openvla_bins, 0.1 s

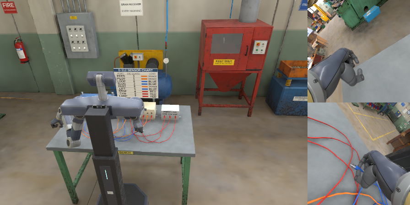R -121 268 1876, 4 85 53, 37 48 -79, 1, tips 17 35 106, 19 57 109, 6 45 63, -10 42 56, -22 42 51. L -887 236 1923, 3 85 53, 100 2 -9, 9, tips 17 -30 106, 18 -64 108, 7 -44 74, -10 -41 65, -21 -39 60. Base. Camera 1232, -3 -86 -51

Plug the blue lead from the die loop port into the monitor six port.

126 124 134 128 116 121 0 128 128 128 128 128 128 128 128 128 128 128 128 128 128 128 128 128 128 128 128 128 24 128 128 128 128 128 128 128 128 128 128 128 128 128 128 128 128 128 128
